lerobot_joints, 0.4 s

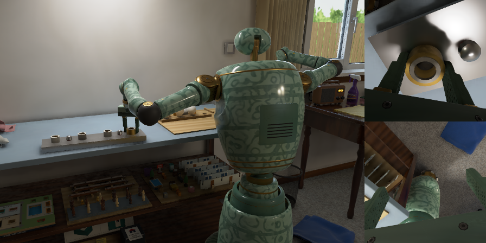R joints 138 72 -106 112 -118 124 16, 459 -369 171, 0 1 -100, -33 -94 -1, 110. L joints 131 122 -105 119 128 -127 15, 273 559 46, 1 -2 -100, 46 89 -1, 47. Torso joints 188. Base. Camera -1203 734 522, 92 -27 -28, -28 -96 1
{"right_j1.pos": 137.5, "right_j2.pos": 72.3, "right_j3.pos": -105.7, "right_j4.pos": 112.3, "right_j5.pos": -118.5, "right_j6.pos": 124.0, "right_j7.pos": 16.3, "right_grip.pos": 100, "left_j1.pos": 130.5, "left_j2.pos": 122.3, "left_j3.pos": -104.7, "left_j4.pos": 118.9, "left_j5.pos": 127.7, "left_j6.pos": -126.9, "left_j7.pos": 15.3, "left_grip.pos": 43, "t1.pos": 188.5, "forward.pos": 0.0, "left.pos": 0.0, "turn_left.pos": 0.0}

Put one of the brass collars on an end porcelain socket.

{"right_j1.pos": 137.5, "right_j2.pos": 72.3, "right_j3.pos": -105.7, "right_j4.pos": 112.3, "right_j5.pos": -118.5, "right_j6.pos": 124.0, "right_j7.pos": 16.3, "right_grip.pos": 100, "left_j1.pos": 130.6, "left_j2.pos": 122.4, "left_j3.pos": -104.7, "left_j4.pos": 118.9, "left_j5.pos": 127.6, "left_j6.pos": -126.9, "left_j7.pos": 15.1, "left_grip.pos": 56, "t1.pos": 188.4, "forward.pos": 0.0, "left.pos": 0.0, "turn_left.pos": 0.0}
